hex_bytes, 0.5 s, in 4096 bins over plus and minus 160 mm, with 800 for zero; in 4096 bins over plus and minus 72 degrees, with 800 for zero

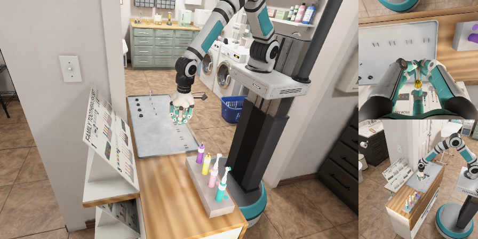R 48 493 782, 0 100 1, -67 0 -74, 8, tips 0 -12 147, 11 -4 147, 6 9 147, -8 10 146, -12 -4 147. Base. Camera 632, 5 53 85, 100 -9 0

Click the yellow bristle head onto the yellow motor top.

D67A346BC800800800FFF800800800800800800800800800800800800800800800800800800
